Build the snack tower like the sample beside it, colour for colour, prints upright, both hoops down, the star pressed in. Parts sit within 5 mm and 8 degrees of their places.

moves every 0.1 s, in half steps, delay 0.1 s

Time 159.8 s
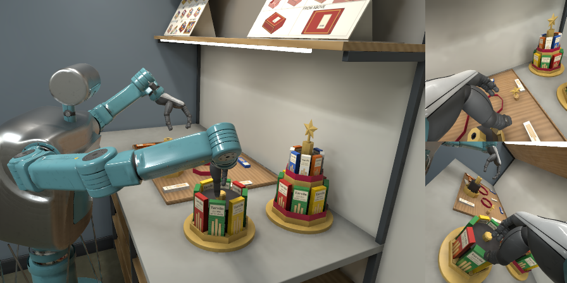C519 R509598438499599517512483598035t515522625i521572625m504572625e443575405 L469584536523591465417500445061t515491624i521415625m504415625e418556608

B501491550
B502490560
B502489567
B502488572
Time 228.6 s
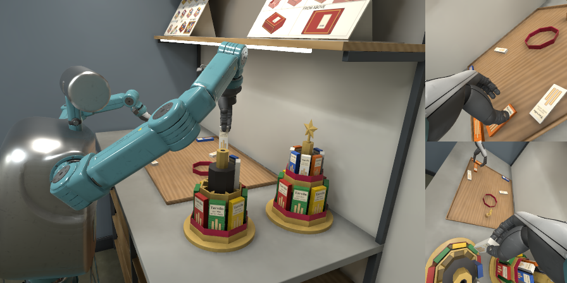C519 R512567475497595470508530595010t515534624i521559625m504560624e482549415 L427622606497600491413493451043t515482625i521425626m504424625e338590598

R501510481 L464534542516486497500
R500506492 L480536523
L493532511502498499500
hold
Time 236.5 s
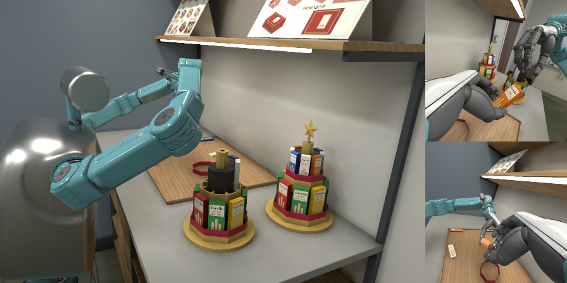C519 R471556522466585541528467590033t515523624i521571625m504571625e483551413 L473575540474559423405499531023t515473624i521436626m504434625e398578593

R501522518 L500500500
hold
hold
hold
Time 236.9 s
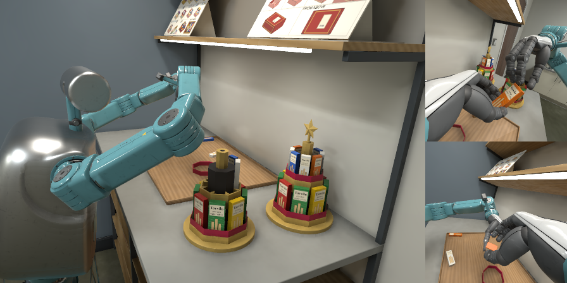C519 R470559527465583544528464589033t515523624i521571625m504571625e484552416 L474574539475557422405501531023t515473624i521436626m504434625e399579593

R500500500
R501508504502502499500t500505500i500496500m500495500e499498496
R506520513503502497500
R508526514505502496500t500505500m500495500
R506524515t500504500i500496500m500495500
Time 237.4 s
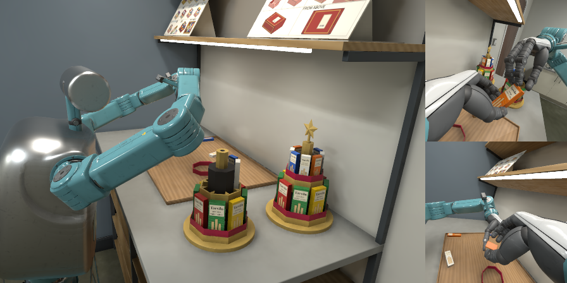C519 R471561528466582546529463588027t515526624i521568625m504567625e484552416 L474574539475557422405501531023t515473624i521436626m504434625e399579593

R505514509t500504500i500496500m500495500
Rt500504500i500496500m500495500
Rt500504500i500496500m500495500
Rt500504500i500496500m500495500
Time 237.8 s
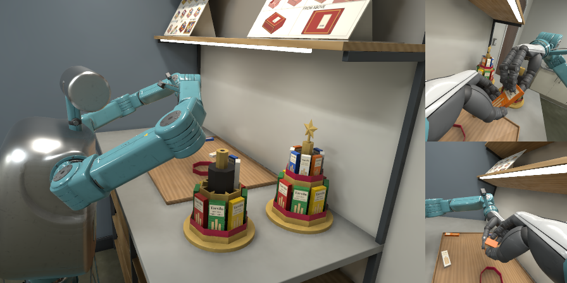C519 R472564530467582547529462588017t515530624i521564625m504562625e485554417 L474574539475557422405501531023t515473624i521436626m504434625e399579593

Rt500499500i500496500m501500500
Ri500496500
Ri500496500m500501499
Ri500496500
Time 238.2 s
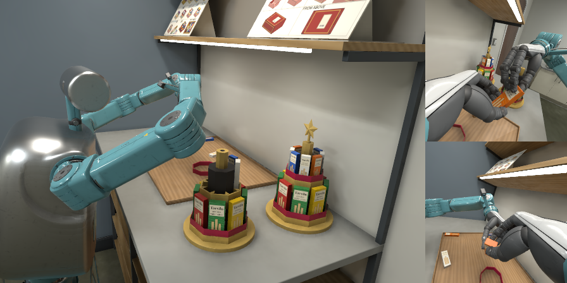C519 R472564530467582547529461588014t515531625i521559625m504561626e485554417 L474574539475557422405501531023t515473624i521436626m504434625e399579593

Rt500501500i500499500
Rt500505499i500498499m500498500 B500501499
Rt501510498i499496498m500497499 B499509491
Rt501511497i499494498m500496499 B498524476
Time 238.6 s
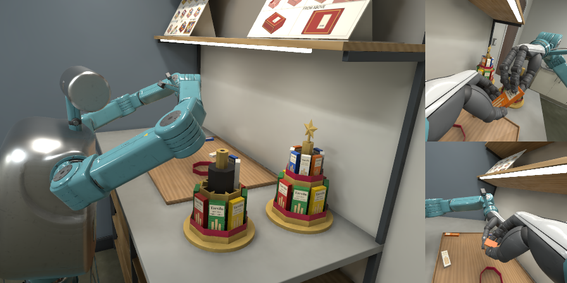C519 R472564530467582547529461588014t515530624i521558625m504561625e485554417 L474574539475557422405501531023t515473624i521436626m504434625e399579593

R497500503 B497539462
Ri500493498m500496499 B497548453
B497551450
B498546455
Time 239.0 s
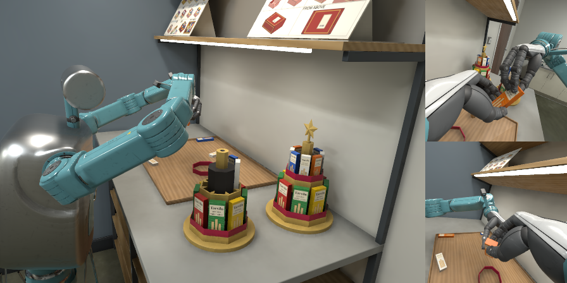C519 R471564532472582550538461584011t515533624i521558625m504560625e472554417 L474574540467557425409501540023t515473624i521436626m504434625e405579602

B498534466
B499518482
hold
hold
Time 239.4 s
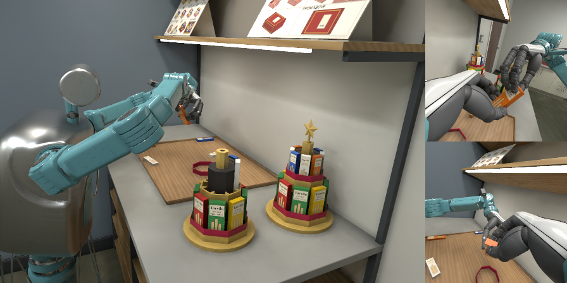C519 R470564535478582553547461580011t515532624i521557625m504559625e460554420 L474574542459557429413501550023t515473624i521436626m504434625e412579611

hold
hold
hold
hold
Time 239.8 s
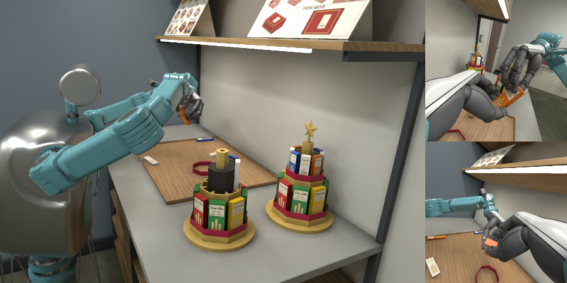C519 R471564534477582553546461580011t515532624i521557625m504559625e460554420 L474574542460557429413501550023t515473624i521436626m504434625e412579610

R500498500 Lt501492498i500507498
L500498500t500498500i500502500m500501500
R500498500 L500496500t500501500i500499500m500499500
R501494496 L501494502t500501500i500498500m500498500
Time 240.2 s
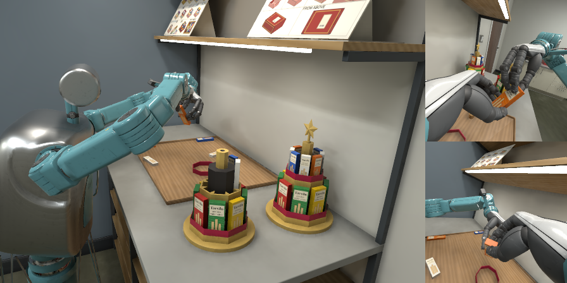C519 R471564534477582553546461580010t515532624i521557625m504559625e460554420 L474574542460557429413501550025t515474624i521435626m504434625e412579610

R500482479499506502500 L509488516t500501500i500498500m500497500
R503470460497514505500 L518484532501500498500t500502500i500498500m500497500
R513470444494522508500 L524494545508502493500t500506500i500492500m500494500
R525476436493530511500 L526512553514502490500t500507500i500491500m500493500
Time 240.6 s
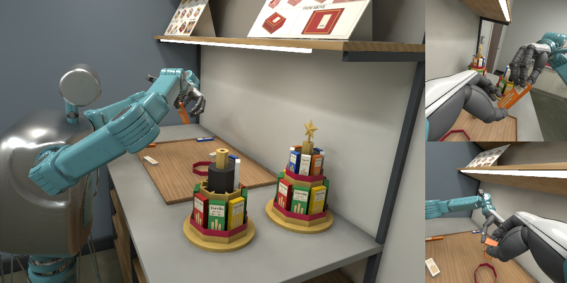C519 R471560529479582553552464577010t515533624i521557625m504559625e458552417 L477571546460558429413501550029t515476624i521433626m504431625e413577609

R535482433491534513500e464476456 L527526557519502486500
R537484433491536513500 L524534553520504484500
R537486435491536513500e476492468 L521536550522504481500
R538488437493536512500e490506472 L520540548520504484500
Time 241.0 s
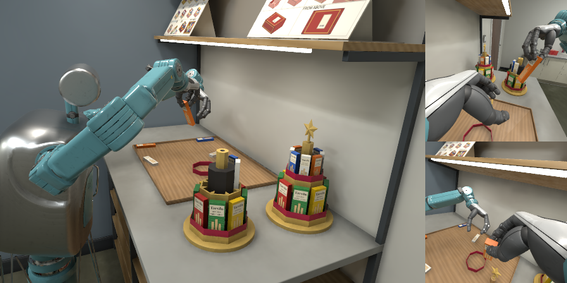C519 R478556514484583553573473563010t515533624i521557625m504559625e451547408 L482577558466571438415504552043t515482624i521424626m504425625e415576607

R538488437494536514500e493508477 L520540546520504484500
R537486435494536514500e494508479 L519540544522504483500
R537486435495536512500e495508483 L519542544522504483500
R538488437495536512500e496506487 L519542544522504483500
